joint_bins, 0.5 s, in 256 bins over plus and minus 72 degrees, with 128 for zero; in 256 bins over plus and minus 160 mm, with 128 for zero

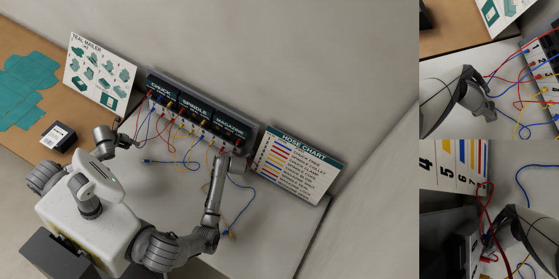R joints 29 12 -12 89 24 -83 144, 745 -171 72, 61 68 -41, -7 -47 -88, 0, tips 18 37 122, 19 60 123, 7 48 68, -11 46 60. L joints 4 28 -19 138 22 -98 140, 514 220 130, 48 -69 -55, -18 -69 70, 12, tips 16 -31 122, 18 -71 123, 7 -47 80, -11 -44 71. Torso joints 775. Base. Camera -201 -482 1715, 49 23 -84, 53 -84 8

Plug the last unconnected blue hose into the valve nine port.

131 128 128 123 129 130 127 0 128 128 128 128 128 128 128 128 128 128 128 128 128 128 128 128 128 128 128 29 128 128 128 128 128 128 128 128 128 128 128 128 128 128 128 128
